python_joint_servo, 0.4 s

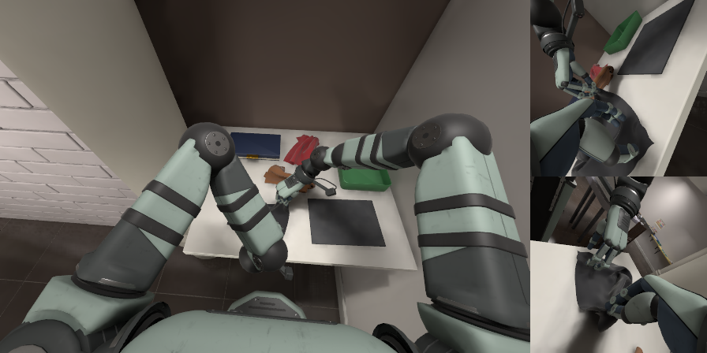R joints 110 8 22 85 -18 -40 -101, 458 -36 64, -2 4 -100, -41 91 5, 0, tips 12 37 104, 21 38 104, 5 41 105, -9 36 47. L joints 102 -14 50 128 72 48 38, 335 -3 33, 3 0 -100, -96 29 -3, 40, tips 12 -13 104, 22 -64 106, 4 -67 106, -8 -33 55. Torso joints 789. Base. Head 5 54. Camera 128 5 672, 58 5 -81, 8 -100 0
right.servo_j([1.921, 0.141, 0.377, 1.490, -0.313, -0.703, -1.759])
right.gripper.move(0.000)
right.move_thumb(0.012, 0.037, 0.104)
right.move_index(0.021, 0.038, 0.104)
right.move_middle(0.005, 0.041, 0.105)
right.move_ring(-0.009, 0.036, 0.047)
left.servo_j([1.778, -0.239, 0.881, 2.242, 1.262, 0.837, 0.667])
left.gripper.move(0.040)
left.move_thumb(0.012, -0.013, 0.104)
left.move_index(0.022, -0.064, 0.106)
left.move_middle(0.004, -0.067, 0.106)
left.move_ring(-0.008, -0.033, 0.055)
torso.move(0.789)
base.move(0.000, 0.000, 0.000)
head.move(0.080, 0.949)

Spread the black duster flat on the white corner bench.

right.servo_j([1.921, 0.142, 0.377, 1.491, -0.313, -0.702, -1.758])
right.move_thumb(0.017, 0.068, 0.086)
right.move_index(0.013, 0.025, 0.097)
right.move_middle(0.003, 0.026, 0.096)
right.move_ring(-0.009, 0.035, 0.047)
left.servo_j([1.777, -0.239, 0.894, 2.215, 1.255, 0.805, 0.658])
left.move_thumb(0.012, -0.013, 0.105)
left.move_index(0.020, -0.066, 0.106)
left.move_middle(0.005, -0.066, 0.106)
left.move_ring(-0.008, -0.034, 0.055)
